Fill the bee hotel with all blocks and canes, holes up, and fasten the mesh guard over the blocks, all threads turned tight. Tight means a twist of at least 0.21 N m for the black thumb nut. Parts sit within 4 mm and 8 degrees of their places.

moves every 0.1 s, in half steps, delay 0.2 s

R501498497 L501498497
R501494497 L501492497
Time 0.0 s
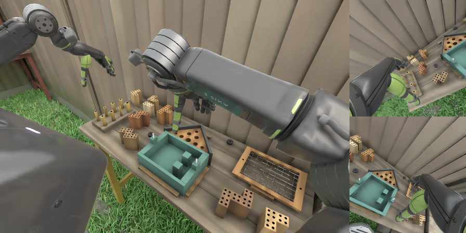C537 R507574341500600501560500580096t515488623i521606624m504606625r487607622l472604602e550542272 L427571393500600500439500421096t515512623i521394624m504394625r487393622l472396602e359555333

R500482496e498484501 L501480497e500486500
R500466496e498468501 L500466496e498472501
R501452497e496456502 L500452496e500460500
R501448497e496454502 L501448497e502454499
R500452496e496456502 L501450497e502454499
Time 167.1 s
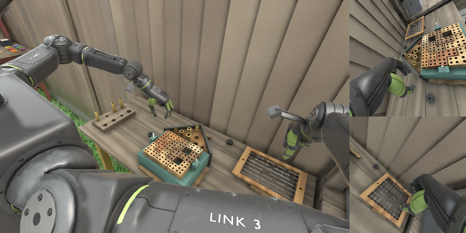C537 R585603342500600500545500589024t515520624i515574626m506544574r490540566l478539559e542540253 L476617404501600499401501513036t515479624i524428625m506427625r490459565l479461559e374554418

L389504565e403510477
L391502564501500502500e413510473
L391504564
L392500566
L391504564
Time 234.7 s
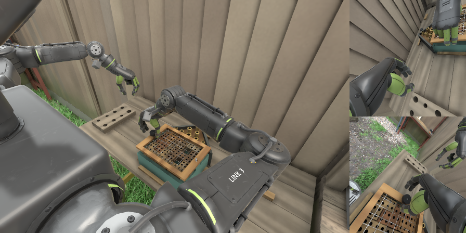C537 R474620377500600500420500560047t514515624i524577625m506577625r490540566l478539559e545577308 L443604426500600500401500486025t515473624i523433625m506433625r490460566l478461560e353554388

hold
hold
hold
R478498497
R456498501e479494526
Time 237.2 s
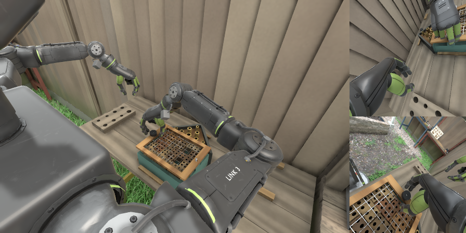C537 R477621376500600500401500512046t516516624i524577625m506578625r490540566l478539559e538579315 L443604426500600500401500486025t515473624i523433625m506433625r490460566l478461560e353554388

R499498496500402500500e421458561
R501498494502404499500e420438560
R503496498502432499500
R500496497502472499500
R502498496
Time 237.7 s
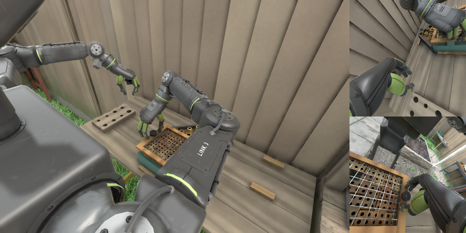C537 R476620377499600500431500427046t516516624i524577625m506578625r490540566l478539559e519570329 L443604426500600500401500486025t515473624i523433625m506433625r490460566l478461560e353554388

hold
hold
hold
hold
hold
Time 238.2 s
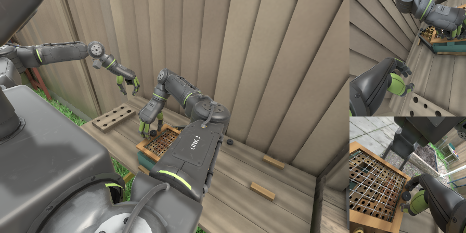C537 R477620377500600501433501426046t516516624i524577625m506578625r490540566l478539559e519570330 L443603426500600500401500486025t515473624i523433625m506433625r490460566l478461560e353554388

R498500497t499502500i500498500m500498500
R498502497t499504500i500495500m500495500
R498502497
Rt500504500i500495500m500495500
Rt500503500i500495500m500495500
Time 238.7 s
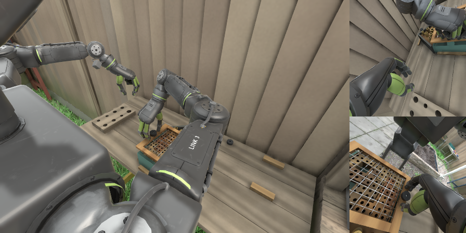C537 R476621377500600501433500426040t515519624i524574625m506574625r490540566l478539559e518570330 L443603426500600500401500486025t515473624i523433625m506433625r490460566l478461560e353554388

Rt500503500i500495500m500495500
Rt500503500i500495500m500495500
R502500499500508500500t500504500i500494500m500495500
R502500499500546500500t500504500i499494500m500495500
R502502496502588499500t500504500i499494500m500495500e581510455
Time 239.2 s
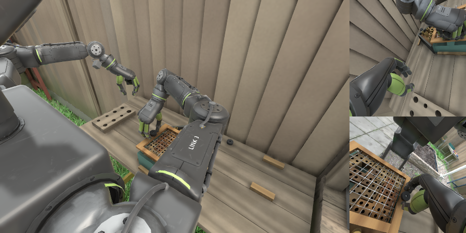C537 R476621377500600500432500426031t515523624i524569626m506567625r490540566l478539559e519570330 L443604426500600500401500486025t515473624i523433625m506433625r490460566l478461560e353554388

R504502495500608500500t500499500m500495500
R502502499501610502500t501501500i499499500m500499500e587502435
R502502499501606502500t502513497i499495498m500495497r500500499l500500499
R502502499503600500500t503525493i499491497m500489495r500500497l500500497e562466446
R502500499503586500500t503531488i498487495m499484492l501500497
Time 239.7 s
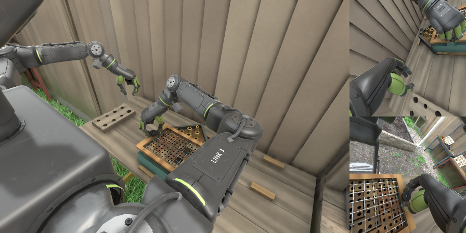C537 R476621376500600500400500501025t514524624i524563625m506564626r490540566l478539559e540571315 L443603426500600500401500486025t515473624i523433625m506433625r490460566l478461560e353554388

R502500499501568502500t503530489r500500497e525458476
R502500499501558502500t503530489m499483492r500500497l501501498
R502498499500554500500t503529490i498488496m500484493l501501498
R502498499500552500500t503528490i498489496r500500497l500500498
R500498497500552500500t502523492i499491497m500486494r500500497l500500498e497470502
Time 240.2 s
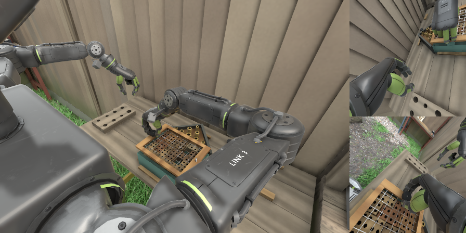C537 R476621377500600500428500569020t515527624i524561625m506563625r490540561l479540555e547559309 L443604426500600500401500486025t515473624i523433625m506433625r490460566l478461560e353554388

R500498497500554500500t502522494i499492498m499487495l500500498
R500500497500554500500t504525492i498491497m499484493r500501497l500501498
R502500499500556500500t507528490i498490497m498481491l500501498
R504498499500556500500t510530489m498479490
R500498497500498500500r499501499l500501499
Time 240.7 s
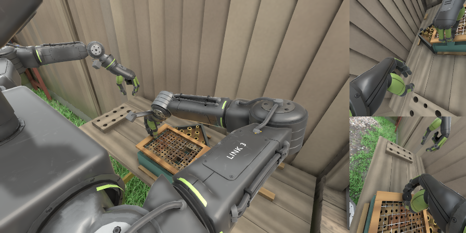C537 R475621376500600501464499593020t509527624i524560624m508565626r490541558l479541552e545557311 L443603426500600500401500486025t515473624i523433625m506433625r490460566l478461560e353554388

R503498498t512530489m497477489
Rt511530489m498478489r499501499
hold
hold
R500498497500516500500
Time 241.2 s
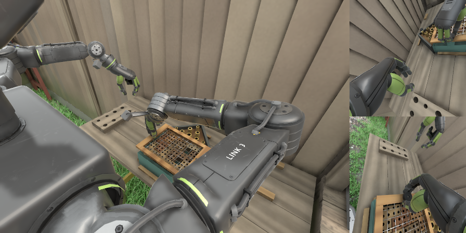C537 R476621377499600501468499595019t513528624i524559624m508565626r490542556l478542551e546557310 L443604426500600500401500486025t515473624i523433625m506433625r490460566l478461560e353554388

R500498497500532500500
R500498497500542500500e482502519
R500498497500544500500t511529489i498493497m496477488r500501500 Le500498500
R502498496497544500500
R502498496497542500500t513529489m494475487
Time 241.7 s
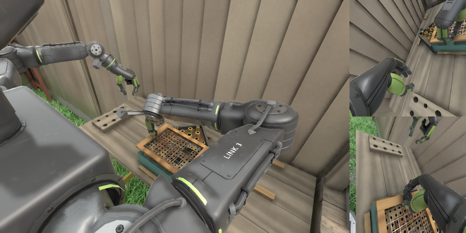C537 R476621377499600502494498600019t510528624i524558624m511566627r490542556l478542551e543558313 L443604426500600500401500486025t515473624i523433625m506433625r490460566l478461560e353555388

R502498496499528498500
Rt514529489i499495498m493477488
Rt498512495i499494498m499482492
R506496491501500502500t497507497m501488494 B500500500
hold
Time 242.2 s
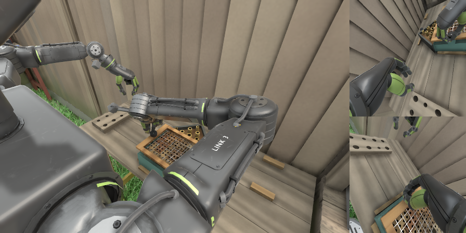C537 R473621378499600501513499599000t522548618i523557623m505560625r490543556l478542551e539559317 L442604427500600500401500486025t515473624i523433625m506433625r490460566l478461560e353554388

Rt498511495i498487496m500485494
Rt497511495
Ri498486495
R502494493t497509496i499488495m497487493 L499498496
R501486492t496496502i500499499m498497497r500499502l500499501
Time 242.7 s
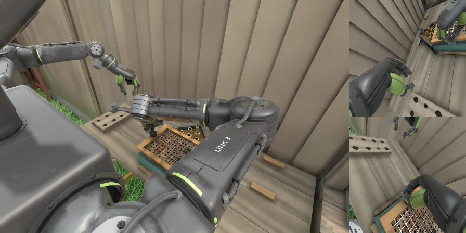C537 R473620378498600503513498599000t521548619i522556624m508557625r490543556l478542551e539559317 L443604427500600500401500486025t515473624i523433625m506433625r490460566l478461560e352554388

R501478492t495477506i501512501m499512500r500499504l500499504
R501474492t495469505i501516501m500518500r500498506l501498508
R505476494499484498500t495470504i501519501m500519500l501498507
R512486493496446495500m500512500r500500502
R518494494496418495500t499495500m500504500r500500502e539480459
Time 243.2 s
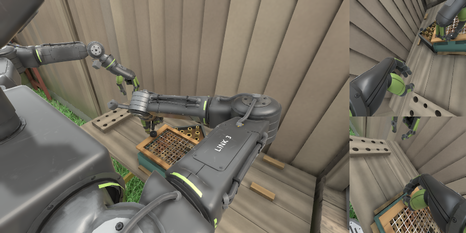C537 R474616377498600502512498599030t516525624i524568625m507570625r490541561l478540557e540556316 L443603426500600500401500486025t515473624i523433625m506433625r490460566l478461560e352554388

R514498495496416498500r500500502e528472467
R506496498500424500500t500502500e512484483
R499496498501430502500r500500502
R499498498501432502500
R500498497501432502500e498548507
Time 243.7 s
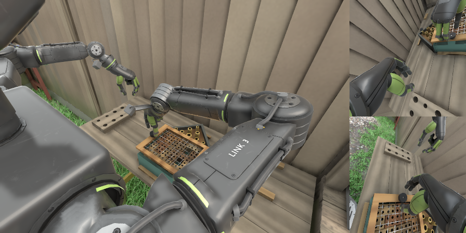C537 R476615376501600499445502584047t515516625i524577625m507577625r490541564l479539559e547553309 L443604426500600500401500486025t515473624i523433625m506433625r490460566l478461560e352554388

R500498497500426500500e491588512
R500500497500418500500e473598525
R500500497498410501500
R499498496498402501500
R498496497501412502500
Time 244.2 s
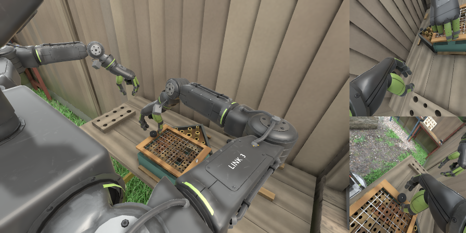C537 R476616376501600499404501528046t515516625i524577625m507577625r490541565l479539559e542570314 L443604426500600500401500486025t515473624i523433625m506433625r490460566l478461560e352554388

R499498496501450502500
R502502496
R504508495500498497500
R502512496
hold
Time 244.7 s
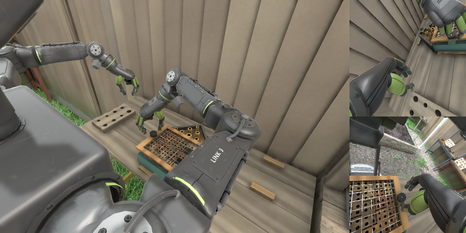C537 R476616376500600499403500478046t515516625i524577625m507577625r490541565l479539559e534572320 L442604426500600500401500486025t515473624i523433625m506433625r490460566l478461560e352554388

hold
hold
hold
hold
hold
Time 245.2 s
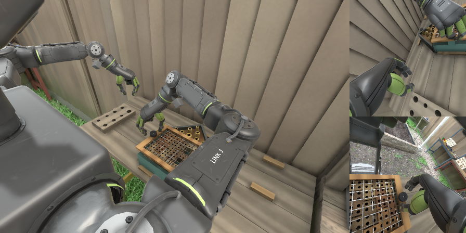C537 R476617376501600499403501478046t515516625i524577625m507577625r490541565l479539559e533573321 L442604426500600500401500486025t515473624i523433625m506433625r490460566l478461560e352554388

R502504496501500502500
R504510495
R502512493
R502512493
hold
hold
